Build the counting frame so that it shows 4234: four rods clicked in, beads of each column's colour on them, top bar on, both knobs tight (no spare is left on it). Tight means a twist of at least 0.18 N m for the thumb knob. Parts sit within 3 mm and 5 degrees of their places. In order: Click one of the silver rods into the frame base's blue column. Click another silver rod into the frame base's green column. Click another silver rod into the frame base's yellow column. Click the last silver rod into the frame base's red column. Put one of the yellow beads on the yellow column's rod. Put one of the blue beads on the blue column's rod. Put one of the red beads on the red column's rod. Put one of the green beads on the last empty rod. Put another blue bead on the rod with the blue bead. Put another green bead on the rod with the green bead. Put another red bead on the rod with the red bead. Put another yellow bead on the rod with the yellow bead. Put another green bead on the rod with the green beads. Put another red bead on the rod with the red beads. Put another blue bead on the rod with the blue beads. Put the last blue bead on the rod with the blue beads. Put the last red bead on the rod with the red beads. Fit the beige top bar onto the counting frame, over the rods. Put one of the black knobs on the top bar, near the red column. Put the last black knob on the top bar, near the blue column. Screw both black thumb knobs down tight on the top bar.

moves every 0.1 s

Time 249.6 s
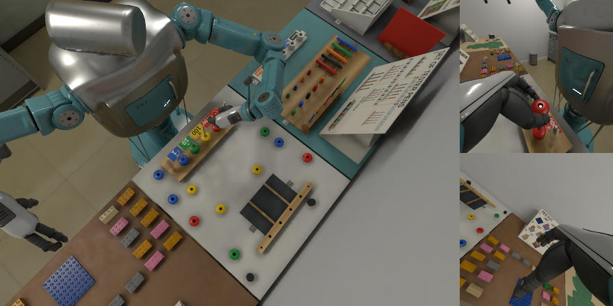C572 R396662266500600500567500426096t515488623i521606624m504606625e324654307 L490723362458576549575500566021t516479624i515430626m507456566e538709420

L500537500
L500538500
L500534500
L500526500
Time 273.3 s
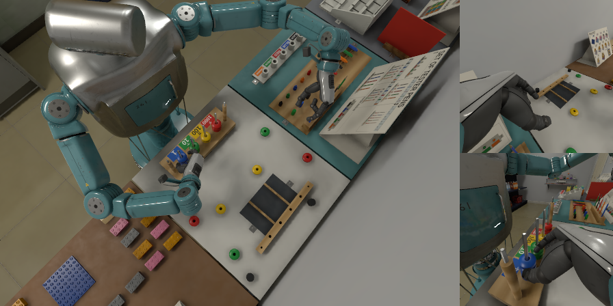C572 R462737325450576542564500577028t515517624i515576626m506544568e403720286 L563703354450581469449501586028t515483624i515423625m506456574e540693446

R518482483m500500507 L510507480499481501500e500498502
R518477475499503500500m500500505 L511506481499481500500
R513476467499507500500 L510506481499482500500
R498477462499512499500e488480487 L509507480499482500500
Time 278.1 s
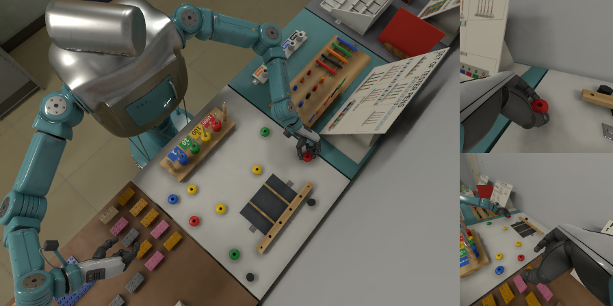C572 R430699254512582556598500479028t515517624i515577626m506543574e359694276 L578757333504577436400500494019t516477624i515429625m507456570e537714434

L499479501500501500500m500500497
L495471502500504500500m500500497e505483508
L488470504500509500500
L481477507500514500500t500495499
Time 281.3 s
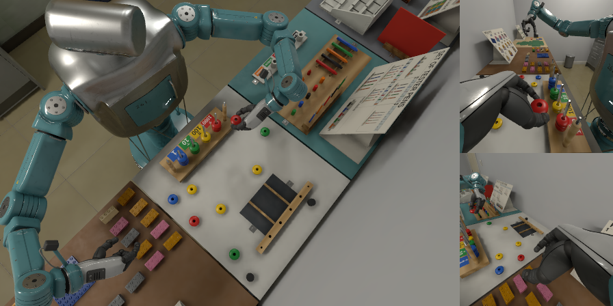C572 R430699254512582556598500479028t515517624i515577626m506543574e359694276 L507717355442577527543500590019t516477624i515429625m507456567e541698433

L473489506500519500500
L472489506500519500500
L473492507500517500500
L475499508500513500500
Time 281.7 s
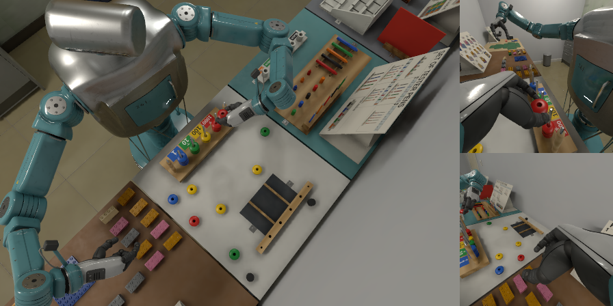C572 R430698254512582556598500479028t515517624i515577626m506543574e359694276 L495713358451577541565500576019t516477624i515429625m507456567e541698424

L480505509500509501500
L487509508
L493508505
L497505502
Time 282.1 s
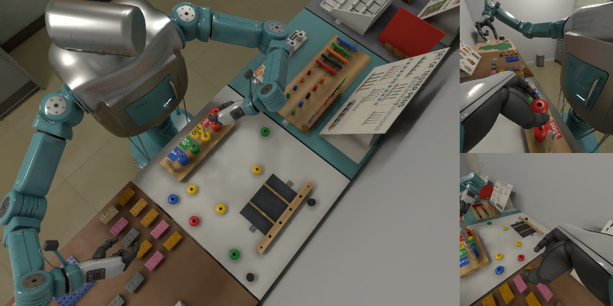C572 R430698254512582556598500479028t515517624i515577626m506543574e359694276 L490716361453577544569501572019t516477624i515429625m507456567e540700424

hold
hold
hold
L500503503
L499508504
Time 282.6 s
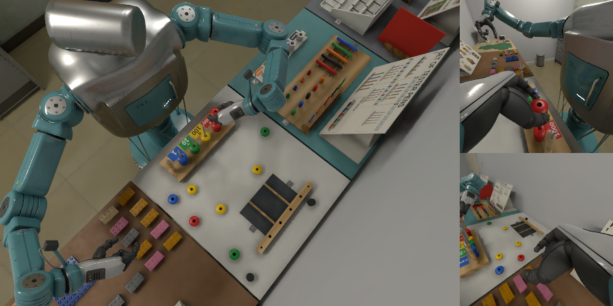C572 R430699254512582556598500479028t515517624i515577626m506543574e359694276 L490718362453576544569501572019t516477624i515429625m507456567e540700425

L499513503
L500518501e500503505
L500525500e499506504
L500531500
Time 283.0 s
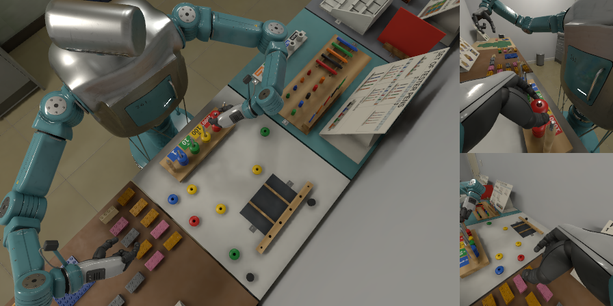C572 R430698254512582556598500479028t515517624i515577626m506543574e359694276 L490726363453576544569501572019t516477624i515429625m507456567e540702427

L500533500500500499500
L500530500
L500523500
L500515500
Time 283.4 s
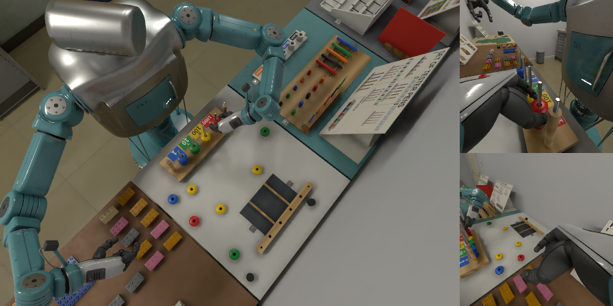C572 R430699254512582556598500479028t515517624i515577626m506543574e359694276 L490738363453577544569500572019t516477624i515429625m507456567e539708428

L500507500
hold
hold
hold
L501500500t501498500i500502500
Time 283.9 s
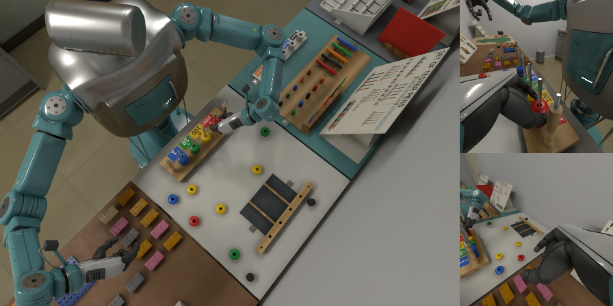C572 R430698254512582556598500479028t515517624i515577626m506543574e359694276 L490739363453577544569500572019t516477624i515429625m507456567e539709428

Lt501500500i500501500
L501499500t500501500i500499500
Lt499502500i500498500
Lt499503500i500498500
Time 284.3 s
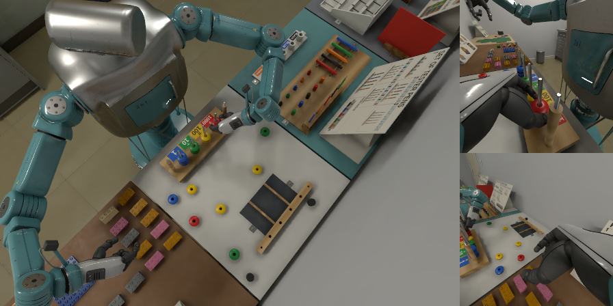C572 R430698254512582556598500479028t515517624i515577626m506543574e359694276 L490739363453577544569500572022t516478624i515426625m507456567e539708428

L501499499i500497500
L504496496t500504500m500500501
L508492492m500500504
L514486486m500500505
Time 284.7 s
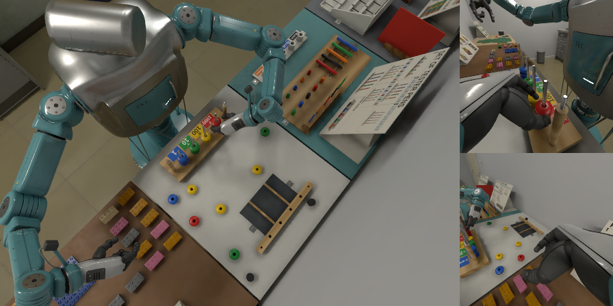C572 R430698254512582556598500479028t515517624i515577626m506543574e359694276 L492737361453577544569500572027t516482624i515424625m507456568e539708426

L521481481t500501500m500500505
L530476482500496500500m500500504
L538473487500492499500
L542473498500487499500i500499500e505481511
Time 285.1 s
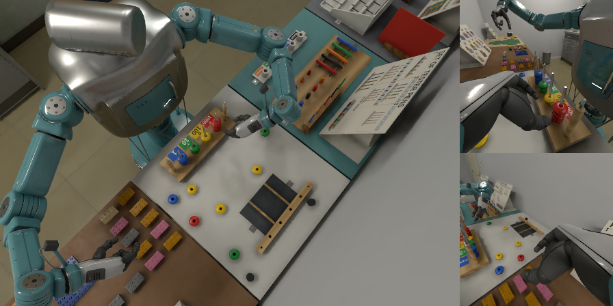C572 R430699253512582556598500479028t515517624i515577626m506543574e359694276 L504727354451577541565500576028t516483624i515424625m507457574e539703421

L542476508500483498500
L542478514499481498500
L541478515499481498500
L540478514500481498500
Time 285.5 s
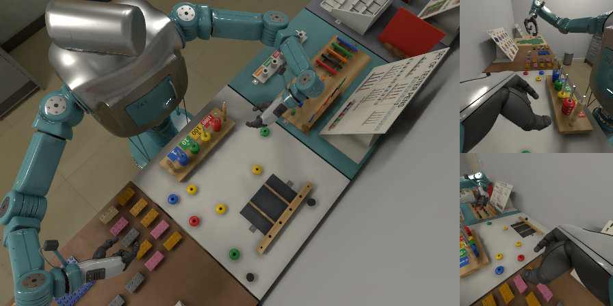C572 R430698254512582556598500479028t515517624i515577626m506543574e359694276 L524716358443579525539499592028t516483624i515423625m507457574e541697432

L539479514500481498500
L539479515499482498500
L540479515499482498500
L539479514500482498500e498486517
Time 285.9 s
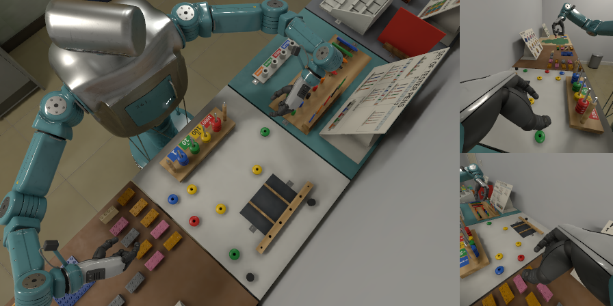C572 R430698254512582556598500479028t515517624i515577626m506543574e359694276 L539708363441580510516500599028t516483624i515423625m507457574e541693441

L537479513500482498500
L533481512500484498500
L527485510500487498500
L520490507500491499500
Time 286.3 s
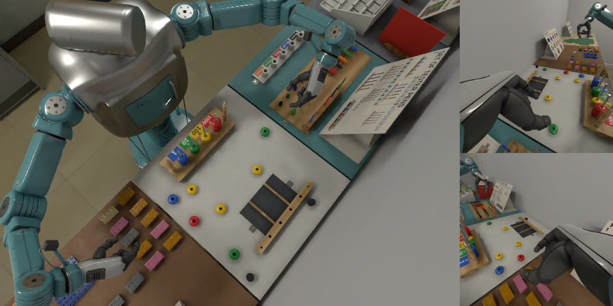C572 R430698254512582556598500479028t515517624i515577626m506543574e359694276 L554700368442582495491500600028t516483624i515423625m507457574e540688446

L513493505500494499500
L506497503
L502499501500499500500
hold
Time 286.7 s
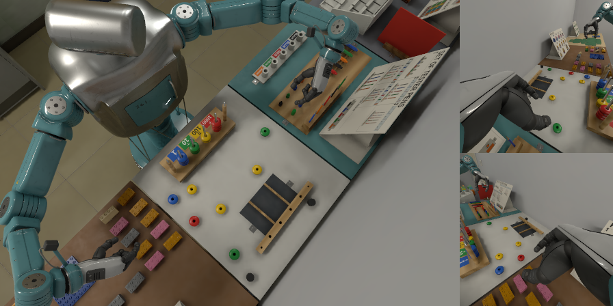C572 R430698254512582556598500479028t515517624i515577626m506543574e359694276 L556699369443582493487500599028t516483624i515423625m507457574e540687447

hold
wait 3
L499501499
hold
L500500500
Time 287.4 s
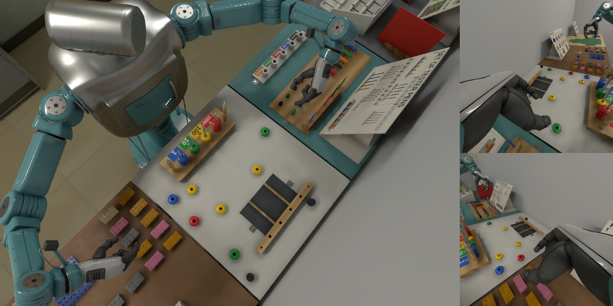C572 R430698254512582556598500479028t515517624i515577626m506543574e359694276 L556699369443582493487500599028t516483624i515423625m507457574e540688446

hold
hold
B500500496
B500500486
B500500477
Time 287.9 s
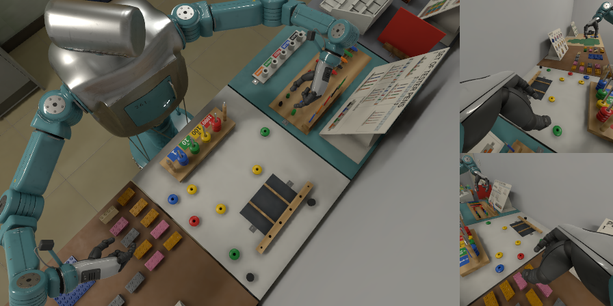C572 R426698253514582555597500476028t515517624i515577626m506543574e356694277 L555699365443582494490500599028t516483624i515423625m507457574e540687444

B500500480
hold
hold
hold
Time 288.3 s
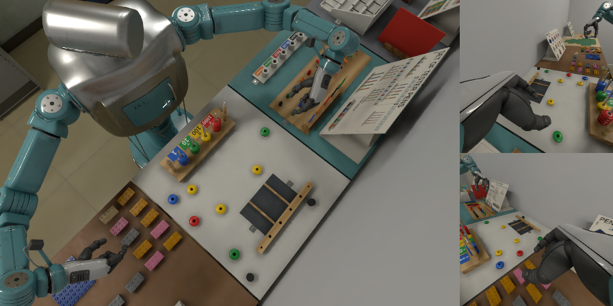C572 R422698253515582555596500473028t515517624i515577626m506543574e352694279 L554699361442582496493500600028t516483624i515423625m507457574e542687439

hold
hold
Lt500501500
Lt499506501i501493501m499500508
Lt499515501i503484501m498491529
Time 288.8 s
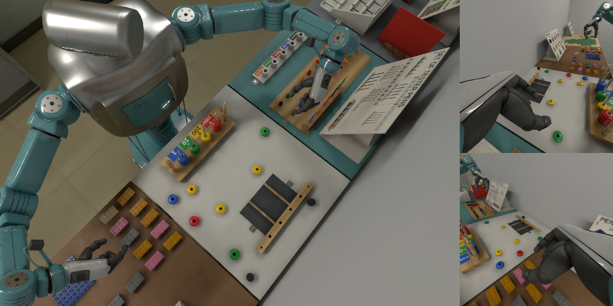C572 R422698253515582555596500473028t515517624i515577626m506543574e352694279 L554699361443582496492500600028t515483624i515423625m507457574e542687439

Lt500524500i505476500m498463547
Lt500523498i505479498m498440541
Lt501515497m500454522
Lt500507498m500473503
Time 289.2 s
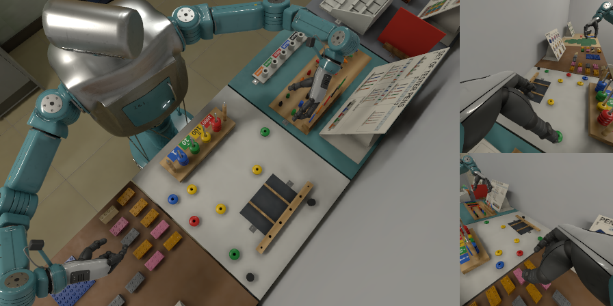C572 R422698252515582555596500473028t515517624i515577626m506543574e352694279 L554699361443582496492500600094t515509624i520396625m504406626e542687439

Li501498499m500488499
hold
hold
hold
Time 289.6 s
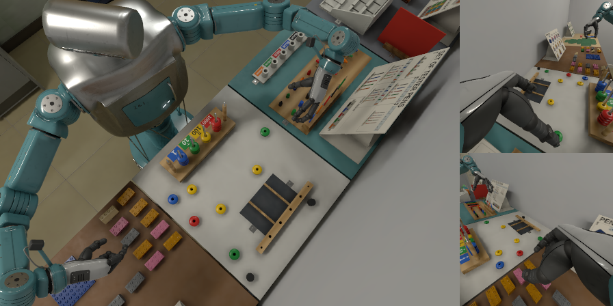C572 R422698252515582555596500473028t515517624i515577626m506543574e352694279 L554699361443582496492500600096t515513623i521398625m504394625e542687439

hold
L500503494500498499500t500490502i500503500m500505500
L499506487501497498500t500485502i500508500m500511500
L499511478501495497500t500485501i500508500m500512500
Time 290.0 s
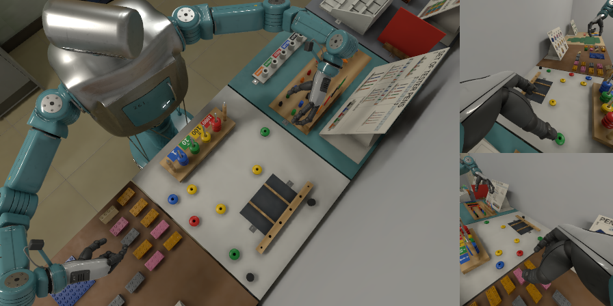C572 R422698253515582555596500473028t515517624i515577626m506543574e352694279 L554700358444582495490499600088t515504625i521403627m504399625e542688439

L499514471501492496500t500489500i500505499m500512500
L498518463502490495500t500491499i500507499m500512500
L497520457502488494500t500489500i500509499m500512500
L497522454502487493500t500488500i500510500m500512500
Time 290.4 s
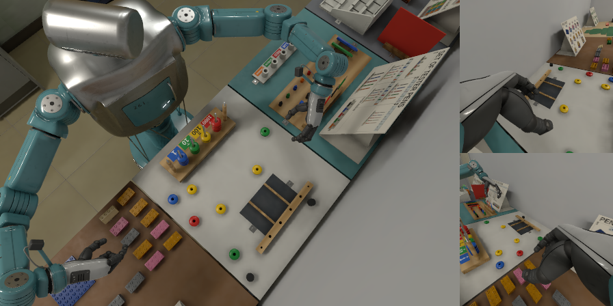C572 R422699252515582555596500473028t515517624i515577626m506543574e352694279 L553709341452587489474497597058t515489624i521415625m504416625e543689432

L497523453502487493500t500489500i500511500m500512500
L497523452502487493500t500501500i500501500m500501500
L498523452501487493500t500497499i500504499m500501499e498501471
L498523453501486492500t500498500i500504500m500503500e497499468
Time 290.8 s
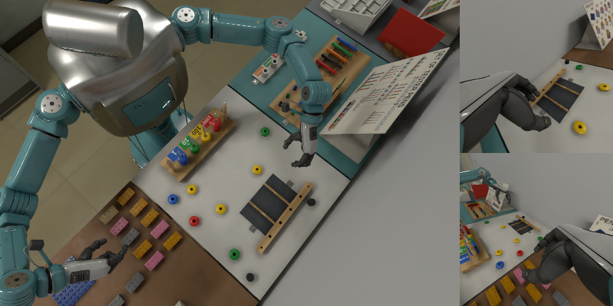C572 R422698252515582555596500473028t515517624i515577626m506543574e352694279 L552719320463591484457498590047t515483624i521421625m504422625e542691420

L498522453502486492500e494499464
L497522452502486493500t500498500i500504500e491501459
L497523451502487493500t500496500m500501500e487503456
L497524452502487492500t500499500i500502500e484502453
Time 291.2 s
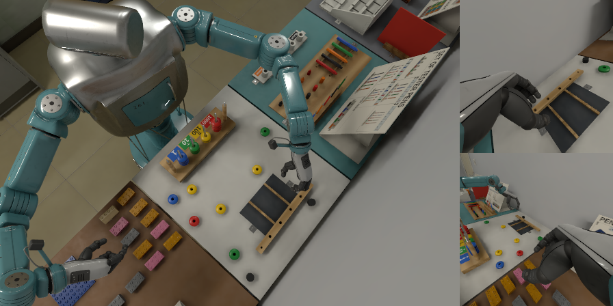C572 R422699253515582555596500473028t515517624i515577626m506543574e352694279 L552729300475595482440500580038t515479624i521426625m504426625e538691403

L498523452502487492500t500497500i500502500m500502500
L498523454502487493500t500501500i500501500m500501500
L498524457501488493500
L498527468501491495500m500499500
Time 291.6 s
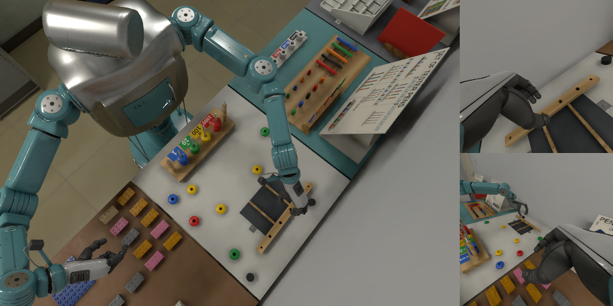C572 R422698252515582555596500473028t515517624i515577626m506543574e352694279 L551737283486597481429503570037t515479624i521427625m504428625e527693382

L499528481500494497500
L501524492500497498500
L501517497
L500509499
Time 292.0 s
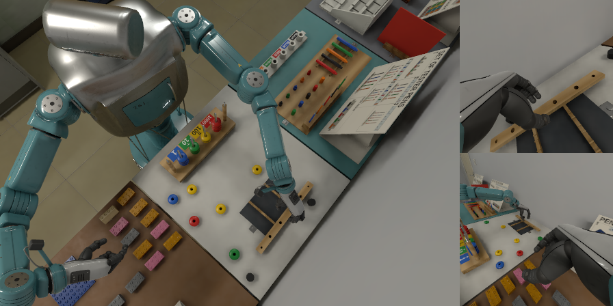C572 R422698253515582555596500473028t515517624i515577626m506543574e352694279 L551747278490598481425505566038t515480624i521427625m504427625e521697375

hold
hold
hold
L501504499500499500500
L502509497
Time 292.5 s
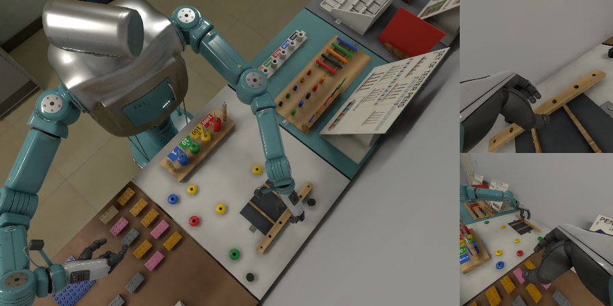C572 R422698253515582555596500473028t515517624i515577626m506543574e352694279 L551749278490598481425505566038t515480624i521427625m504427625e520698374

L503514496500499500500
L503516496500499500500
L503514497
L503510498
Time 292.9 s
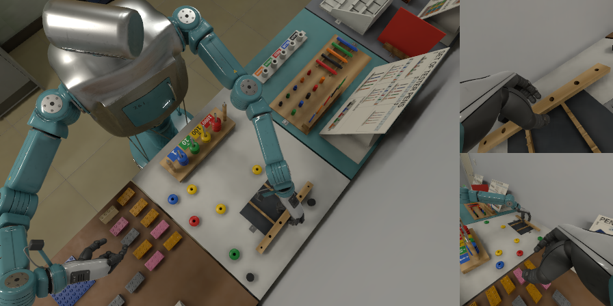C572 R422699252515582555596500473028t515517624i515577626m506543574e352694279 L552755276490598481424505565038t515480624i521427625m504427625e515700370

L502505499
hold
L500500500
hold
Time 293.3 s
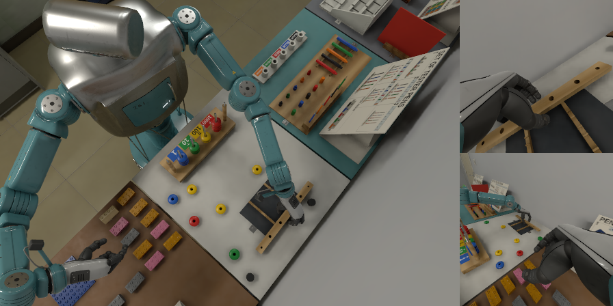C572 R422698252515582555596500473028t515517624i515577626m506543574e352694279 L553756276490598481424505565038t515480624i521427625m504427625e514701369

hold
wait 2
L500499499
hold
hold
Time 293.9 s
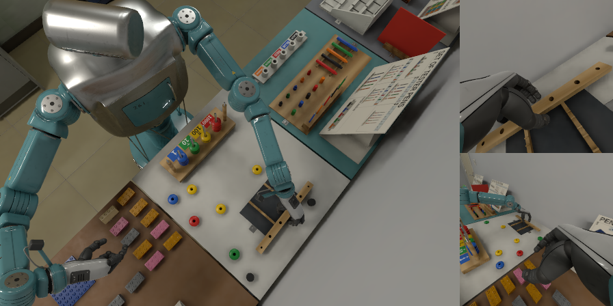C572 R422698252515582555596500473028t515517624i515577626m506543574e352694279 L553755276490598481424505565038t515480624i521427625m504427625e514701369

L501500500
hold
hold
Lt500495500i500505500m500505500
hold
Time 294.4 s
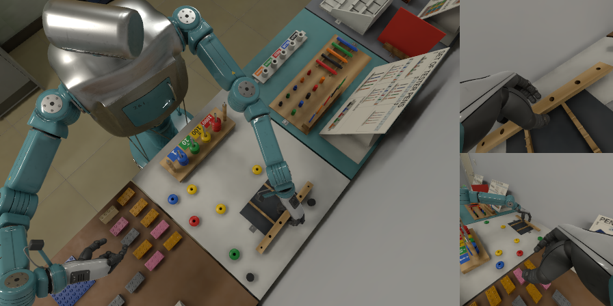C572 R422698252515582555596500473028t515517624i515577626m506543574e352694279 L553755276490598481424505565036t515479624i521428625m504427625e513701369

Lt500495500m500505500
Lt500496500i500505500m500505500
Lt500496500m500505500
Lt500496500i500505500m500505500
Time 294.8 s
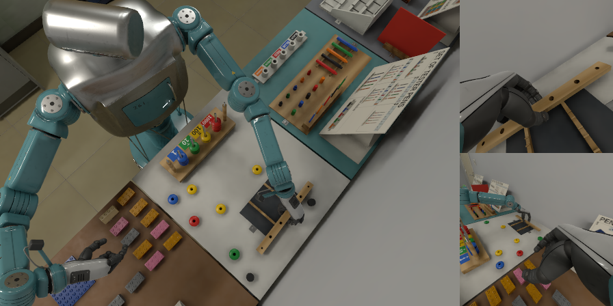C572 R422698252515582555596500473028t515517624i515577626m506543574e352694279 L553755276490598481424505565024t515474624i521434625m504434625e513701369

Lt500501500i501500500m500503500
Lt500494499i500503499m500502499
Lt501488497i500507498m500503498
Lt501483495i499510497m500504498
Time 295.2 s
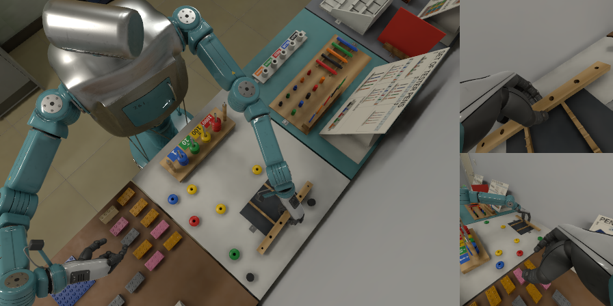C572 R422698252515582555596500473028t515517624i515577626m506543574e352694279 L553755276490598481424505565022t515472624i521436625m504435625e513701369

L500497500
L500491500t501484495i499510497m500506498
L498483501
L496477503
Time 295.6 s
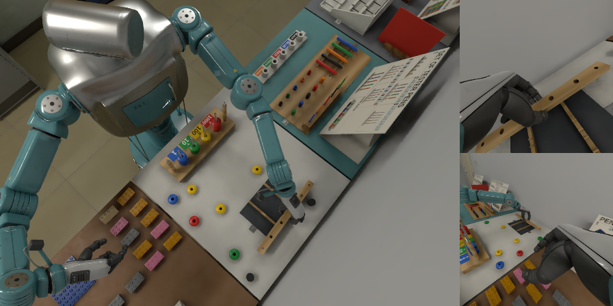C572 R422698252515582555596500473028t515517624i515577626m506543574e352694279 L552751276490598481424505565021t515471624i521435625m504436625e515699370

L493474506e518485515
L489475509
L488482511
L490489509
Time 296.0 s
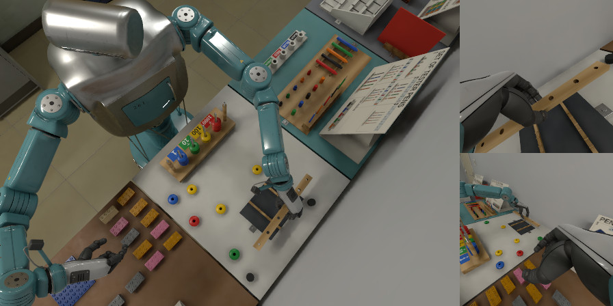C572 R422698253515582555596500473028t515517624i515577626m506543574e352694279 L548742280491598481424506565021t515471624i521435625m504436625e523694377

L494493506
hold
hold
hold
hold
